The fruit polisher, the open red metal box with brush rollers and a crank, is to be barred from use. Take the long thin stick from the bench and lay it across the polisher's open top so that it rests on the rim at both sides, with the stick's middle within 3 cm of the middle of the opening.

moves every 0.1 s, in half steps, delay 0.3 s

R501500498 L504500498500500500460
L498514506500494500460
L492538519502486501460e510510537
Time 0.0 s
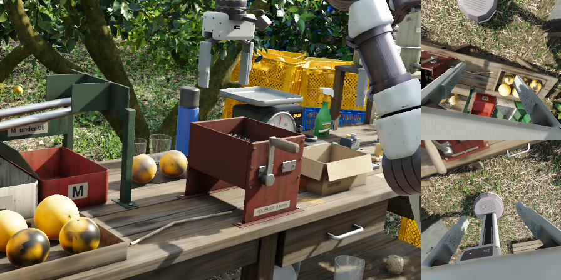C515 R613572636500600500575500566104e676500628 L515557573500600500425500434104e568498539

R503498500 L483566534504474501460e512518555
L477584543504466501460e505530565
L472596549504462501460e492540570
L471600551503462502460e485546566
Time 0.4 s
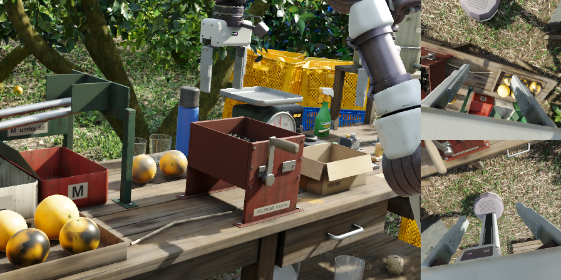C515 R613572636500600500575500566104e676501628 L513564576500600501432501427078e570500545

L471600551505460503468e479554564
L471600551506460502500e473562562
L471598551506460502500e468566558
L471600551506460502500e468572556
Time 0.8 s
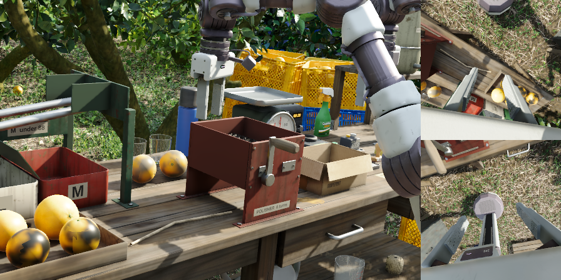C515 R613572636500600500575500566104e676500628 L507585587499600503454503411042e567509558

L473600552506460502500e466578552
L470600552506460502500e465582546
L471596551506462502500e465582539
L473590547506462502500e465582532
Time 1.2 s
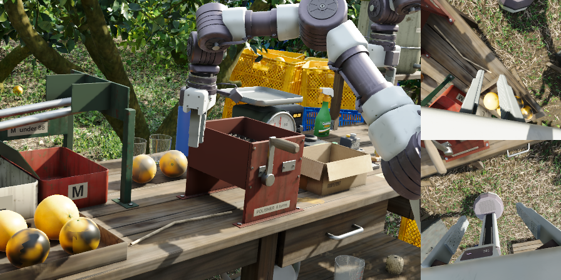C515 R613572636500600500575500566104e676500628 L501605597497600506480506402028e561523569

L474582543506460502500e467580526
L477574540506460502500e467576518
L479566536506460502500e469568512
L480560532506460502500e468566507
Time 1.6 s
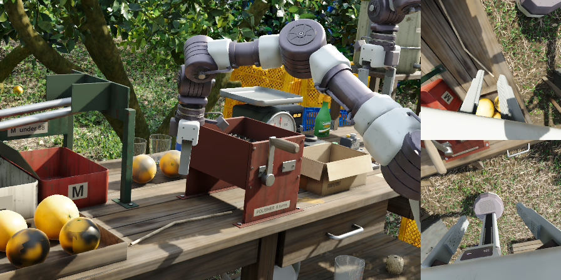C515 R613572636500600500575500566104e676500628 L496622606495600508504508400028e556534575

L479552529506460502500e469564502
L480546525506462502500e470560498
L482538522504462501500e470556493
L484532518504462501500e473546490
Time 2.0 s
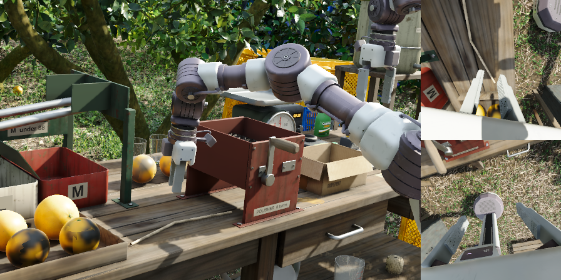C515 R613572636500600500575500566104e676500628 L490637615491599509535512407028e550551578

L487526515507460500500e477542491
L488524513507460500500e480534490
L486526512504462501500e478532489
L486532512504462501500e478534487
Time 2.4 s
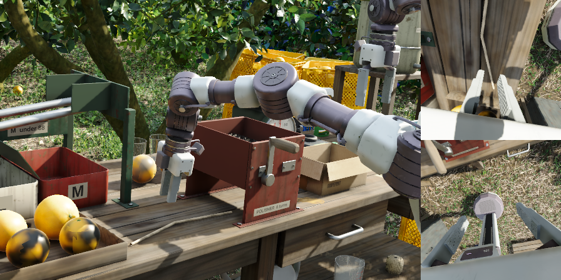C515 R613572636500600500575500566104e676500628 L486644619489599510559515421028e545560577

L487546511504464501500e478548487
L489562509504466501500
L491566506504476501500
L496558499
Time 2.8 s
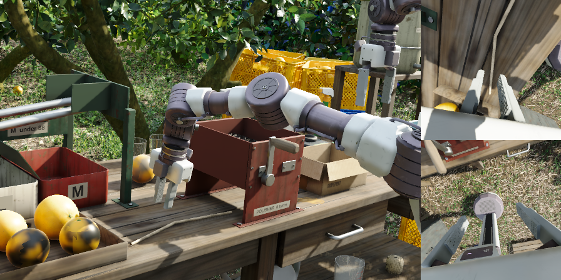C515 R613572636500600500575500566104e676500628 L483651622486599509578517440028e542566575

L501538496
hold
L505500496
hold
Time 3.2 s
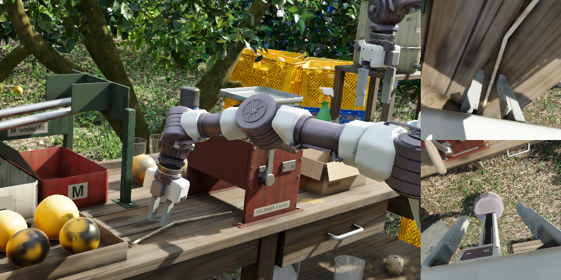C515 R613572636500600500575500566104e676500628 L481663623485598509584518449028e539576573

hold
L504498498500498500500
L504498498500498500496
L506500495
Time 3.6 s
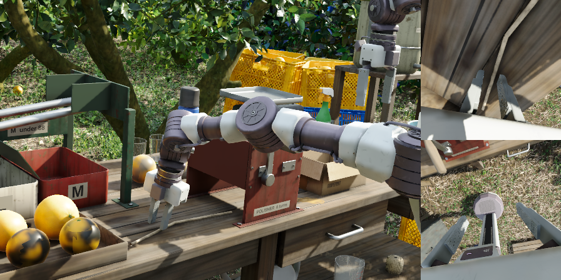C515 R613572636500600500575500566104e676500628 L481664623485598510584518449028e539577573

L507504493
L507506493
L506508495
L505510496
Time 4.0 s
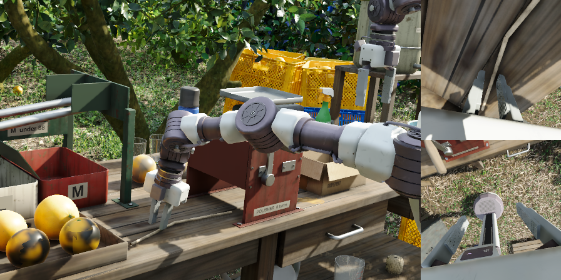C515 R613572636500600500575500566104e676500628 L481664623485598509584518449024e540577574

L505510496
L505510496
L505510496
L505510496
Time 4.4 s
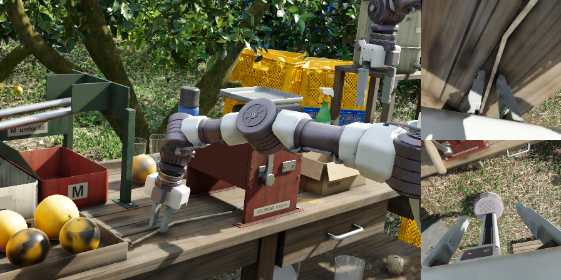C515 R613572636500600500575500566104e676500628 L482666623485598509584518449024e540578574

L503498495
hold
hold
L504498498
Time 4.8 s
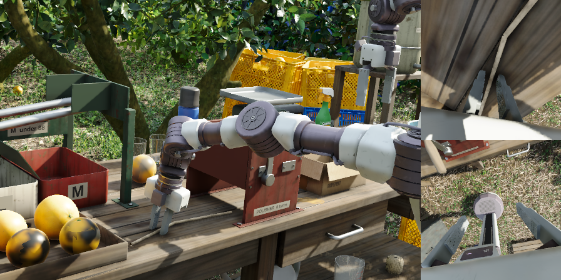C515 R613572636500600500575500566104e676500628 L482667623485598509584518449024e539579573

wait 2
L504502498500502503489
L504508498500502503476
L502508497500500500500
L502506497
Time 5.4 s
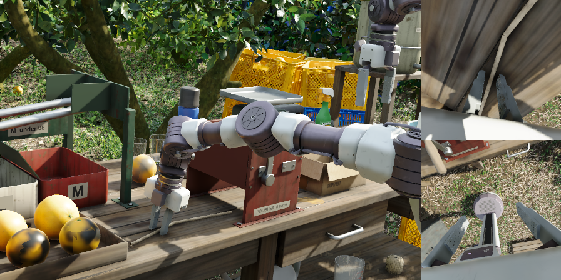C515 R613572636500600500575500566104e676500628 L482667623485598509584518449024e540579574

hold
hold
hold
L503498495
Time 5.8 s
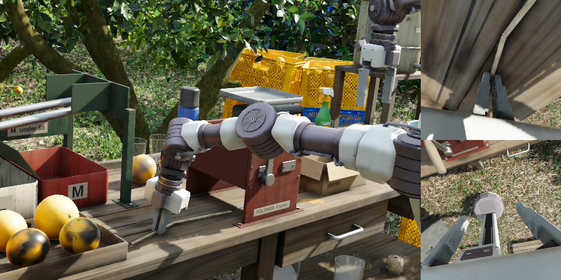C515 R613572636500600500575500566104e676500628 L482669623484598509584518449007e539580573

L503488495
L503474495
L505460496
L505456496
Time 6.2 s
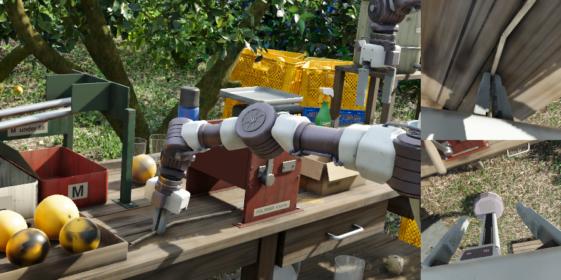C515 R613572636500600500575500566104e676500628 L482669623484598509584518449006e539580573

L507470497
hold
hold
hold
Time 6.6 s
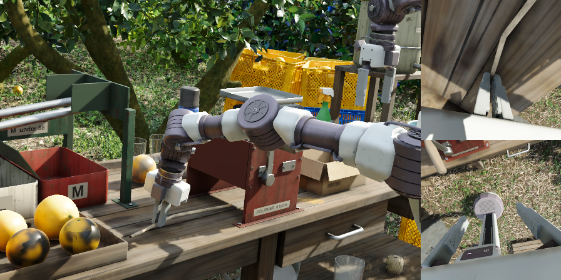C515 R613572636500600500575500566104e676500628 L482662623484598509584518449006e540574575

hold
hold
L506498495
L507496493
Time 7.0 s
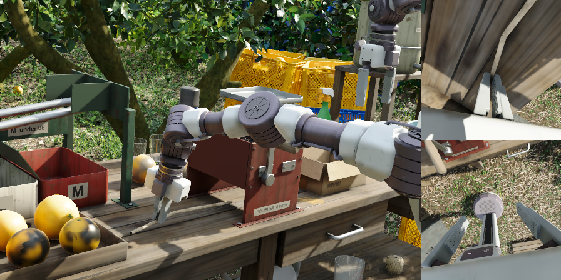C515 R613572636500600500575500566104e676500628 L482661623484598509584518449006e540574575

L507496493
hold
hold
hold
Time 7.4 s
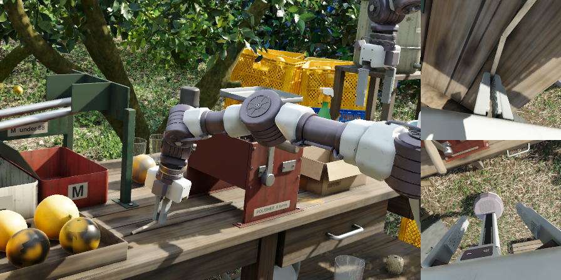C515 R613572636500600500575500566104e676500628 L482661622484598509584518449006e541573575

L488480482500500503500
L470460469
L461436462502500504500
L460420464505498503500
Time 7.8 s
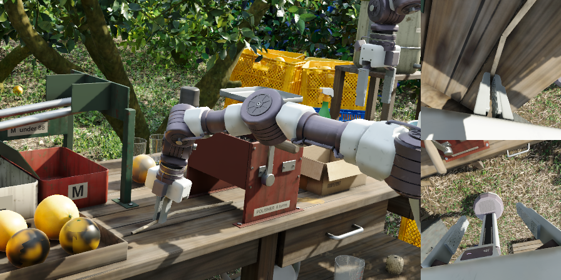C515 R613572636500600500575500566104e676500628 L481660621484598509584519449006e542572576

L469402475509500501500
L478390489510502500500
L488384499513502499500
L492382504513502499500
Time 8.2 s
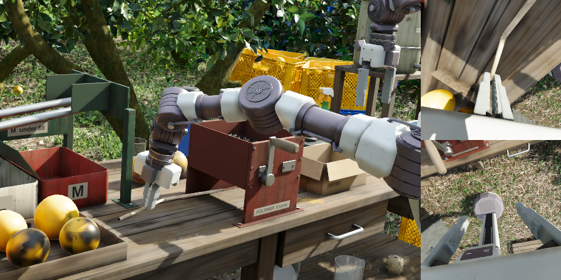C515 R613572636500600500575500566104e676500628 L473647616482598512584522450006e539565573

L502384514514502500500
L514392525513502502500
L540416548511502505500
L563444570507504507500
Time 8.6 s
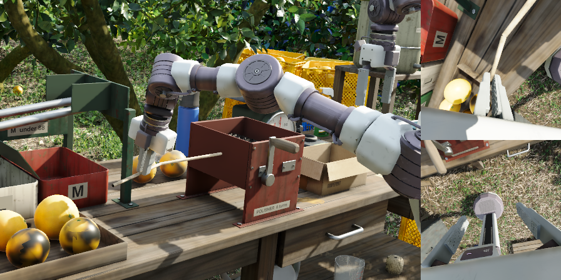C515 R613572636500600500575500566104e676500628 L470624616482596520583526451006e536553566

L577468585505502511500
L580478587503502512500e578490566
L580480584503502512500e576502562
L578480580505504511500e567510550
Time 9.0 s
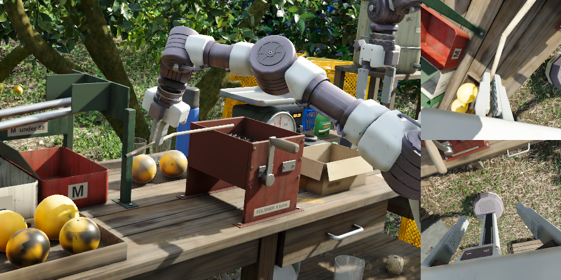C515 R613572636500600500575500566104e676500628 L480608630478594528581533451006e546542571

L578482580505504511500
L577482582505502511500
L577482582505502511500
L578486580505502511500e523526523
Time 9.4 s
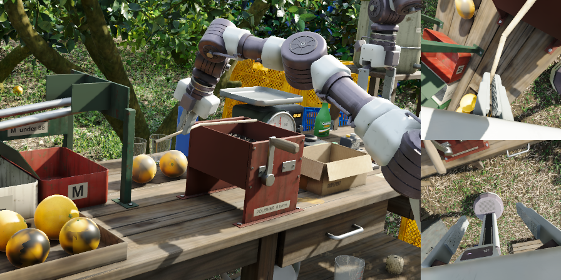C515 R613572636500600500575500566104e676500628 L496604648471591531577541451006e562542583

L579492579503502507500e492542514
L580500574501502506500e480548508
L565510561
L555520547
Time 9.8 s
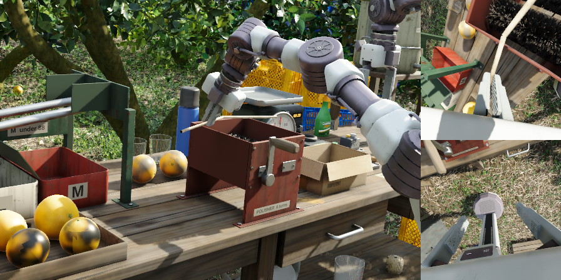C515 R614572637500600500575500566104e676500628 L512602665465588533573547451006e569546588

L536530526502500501500
L517532510
L504520498
hold
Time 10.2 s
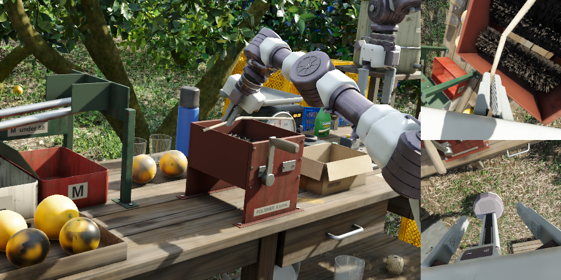C515 R613572637500600500575500566104e676500628 L523606676464587533572548451006e569553590

hold
hold
hold
hold
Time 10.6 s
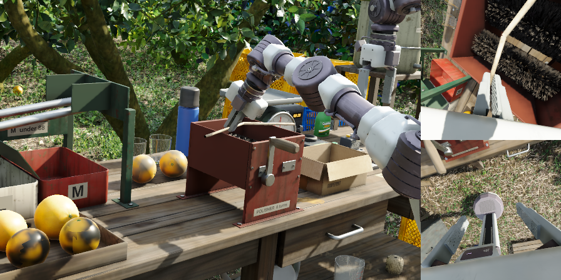C515 R613572637500600500575500566104e676500628 L523608677463587533572549451006e569555591

hold
L500500490
L498502489
hold
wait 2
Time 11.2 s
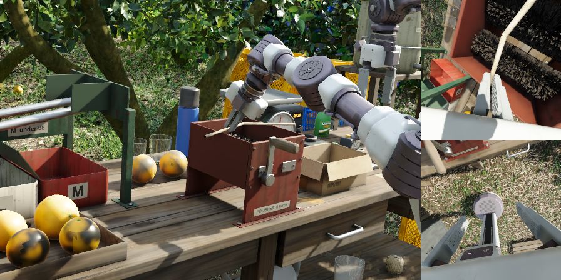C515 R613572637500600500575500566104e676500628 L523608677463587533572549451006e569554591

L502498494500500500521
hold
hold
hold
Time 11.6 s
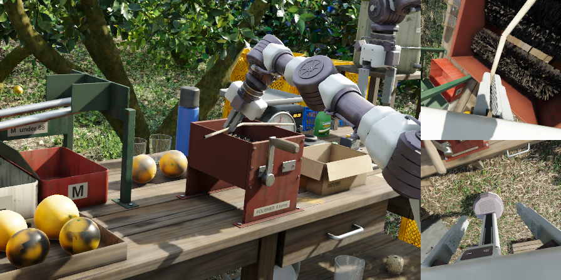C515 R613572637500600500575500566104e676500628 L523609677464587533572549451009e569554591

hold
hold
L501492491502500501540
L504472488502500501540
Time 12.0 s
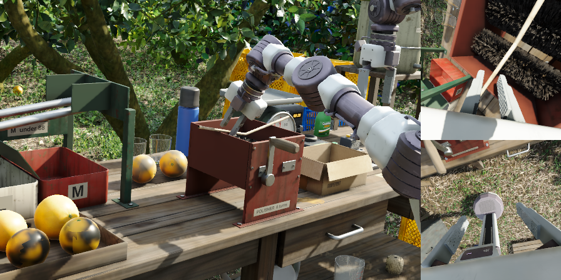C515 R613572637500600500575500566104e676500628 L523608677464587533572549451027e569554591

L507450483501500498540
L512434477501500498540
L515426469500500500540e499460487
L523418460500500500540e493462485
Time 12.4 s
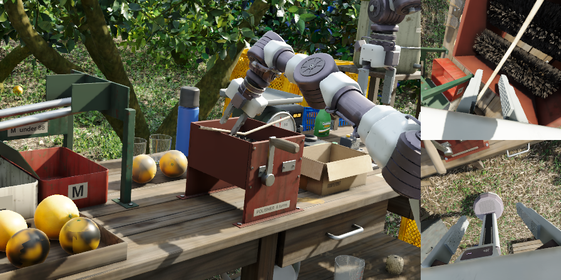C515 R613572637500600500575500566104e676500628 L523605676463587534572549451037e570553591

L527418453500500500540e494460481
L530422448500500500535e502456480
L529428449e512456484
L525444459
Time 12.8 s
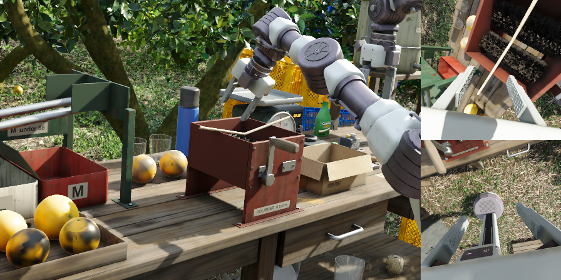C515 R613572637500600500575500566104e676500628 L527590671464587534572549451073e570544588

L517464470
L508486481
hold
L500502493
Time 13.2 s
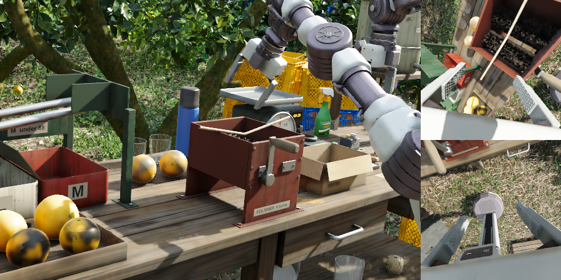C515 R614572636500600500575500566104e676500628 L532576663463587534572550451104e572535584

hold
hold
hold
hold
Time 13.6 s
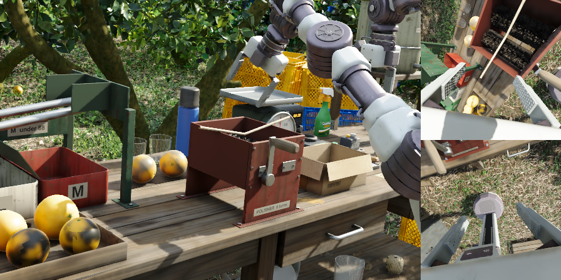C515 R613572637500600500575500566104e676500628 L532575662464587534572549451104e571534583

hold
hold
hold
hold
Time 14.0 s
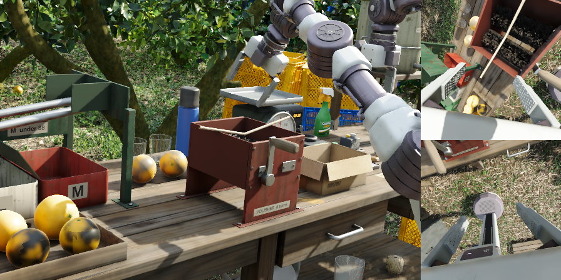C515 R613572636500600500575500566104e676500628 L532575662464587534572549451104e571534583

hold
hold
hold
hold
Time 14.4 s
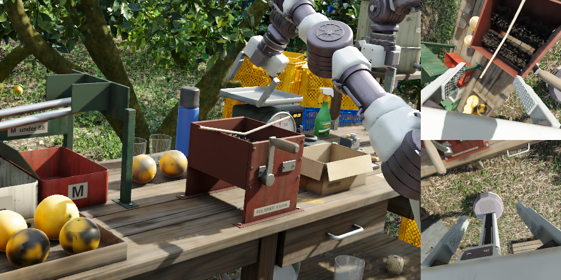C515 R613572637500600500575500566104e676500628 L532575662464587534572549451104e571534583

hold
hold
hold
hold
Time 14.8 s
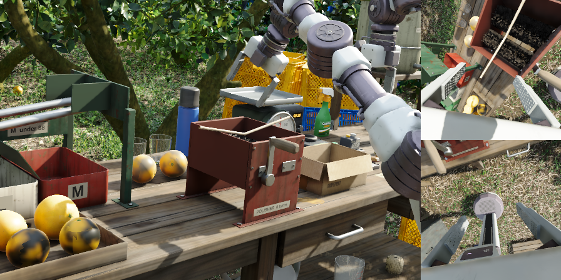C515 R613572637500600500575500566104e676500628 L532575662464587534572549451104e571534583

done
